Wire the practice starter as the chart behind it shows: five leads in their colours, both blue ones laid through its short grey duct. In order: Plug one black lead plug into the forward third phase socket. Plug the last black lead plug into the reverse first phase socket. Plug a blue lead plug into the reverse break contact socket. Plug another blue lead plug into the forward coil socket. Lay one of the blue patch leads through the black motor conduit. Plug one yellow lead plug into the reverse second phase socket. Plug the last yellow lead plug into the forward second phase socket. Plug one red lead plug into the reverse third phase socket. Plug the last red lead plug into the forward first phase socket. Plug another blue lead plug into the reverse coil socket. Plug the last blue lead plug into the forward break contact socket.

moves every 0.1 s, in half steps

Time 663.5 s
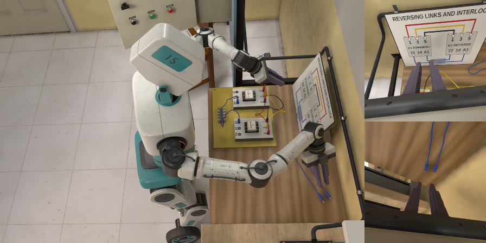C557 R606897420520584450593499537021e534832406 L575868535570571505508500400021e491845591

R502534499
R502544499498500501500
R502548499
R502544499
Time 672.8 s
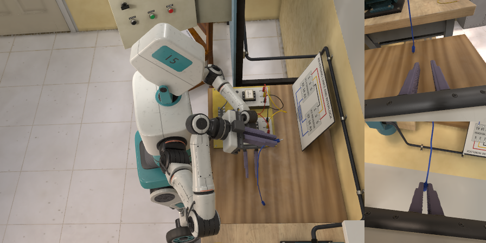C557 R544780411589546498502500600010e485793351 L534910436500554416400503502030e495874557

L525514452495502479500
L534518438494502472500
L537520431493500470500
L532518435493498473500
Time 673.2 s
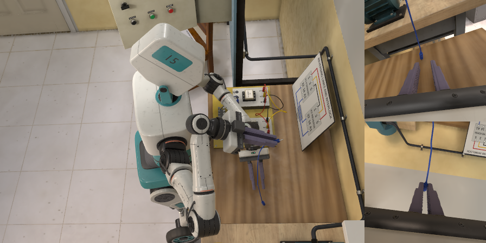C557 R544781411589546498502500600010e485793351 L541914422509549413403523502030e495877546

L520516446494498482500
L510512456499500491500
L504510462
L504508468
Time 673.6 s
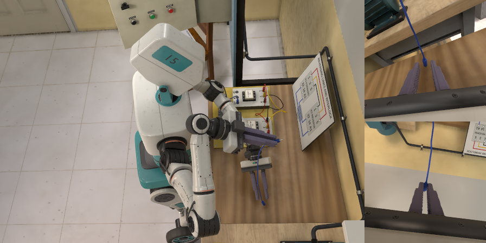C557 R544780411589546498502500600010e485793351 L544917412512547412404529502030e496877536

L502508476
L501504484
hold
hold
